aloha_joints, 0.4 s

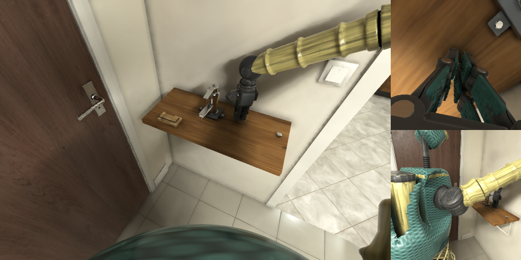R joints 128 38 35 108 -66 -56 -42, 718 -250 34, -1 0 -100, 100 -2 -1, 7. Torso joints 597. Base. Head -4 47. Camera 131 -6 585, 68 -5 -73, -7 -100 0
[2.238, 0.665, 0.603, 1.880, -1.155, -0.986, -0.724, 0.06, 0.597, 0.000, 0.000, 0.000, -0.071, 0.819]

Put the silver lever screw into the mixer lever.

[2.308, 0.682, 0.656, 1.867, -1.095, -1.092, -0.842, 0.00, 0.598, 0.000, 0.000, 0.000, -0.072, 0.818]
